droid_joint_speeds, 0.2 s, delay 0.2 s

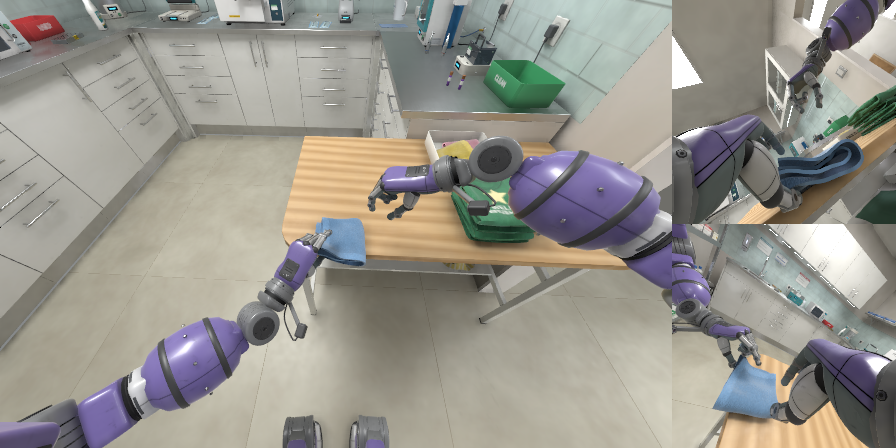R joints 77 54 -58 105 97 -50 -37, 495 -105 934, 8 24 -97, 32 91 26, 17, tips 15 25 125, 15 69 125, 7 44 74, -10 40 66. L joints 31 36 -53 102 -114 -31 141, 466 27 837, 75 -46 -47, -40 24 -88, 38, tips 15 -11 124, 15 -83 126, 6 -44 74, -10 -40 66. Torso joints 434. Base. Head 0 52. Camera 161 0 1310, 62 0 -78, 0 -100 0

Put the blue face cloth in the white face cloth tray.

[0.00, 0.00, 0.00, 0.00, 0.00, 0.00, 0.00, 0.83, 0.000, 0.000, 0.000, 0.000, 0.000, 0.000, 0.000, 0.000, 0.000, 0.000, 0.000, 0.000, 0.00, 0.00, -0.02, -0.02, -0.02, -0.03, 0.02, 0.67, 0.000, 0.000, 0.000, 0.000, 0.000, 0.000, 0.000, 0.000, 0.000, 0.000, 0.000, 0.000, 0.000, 0.000, 0.000, 0.00, 0.00, 0.00]
